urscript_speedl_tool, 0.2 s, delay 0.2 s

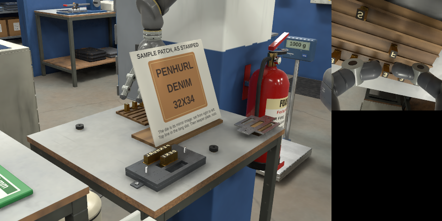R -39 371 1169, 0 100 1, -51 1 -86, 12, tips 0 -19 158, 30 124 157, 0 17 160, -30 124 157. Base. Camera 446, 0 35 94, 100 -1 0

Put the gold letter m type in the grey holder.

speedl(in_tool([0.031, -0.177, 0.009, -0.01, 0.00, 0.43]), a=5)
rq_move(233)
set_thumb([0.000, 0.000, 0.000])
set_index([0.000, 0.000, 0.000])
set_middle([0.000, 0.000, 0.000])
set_ring([0.000, 0.000, 0.000])
set_base([0.000, 0.000, 0.00])
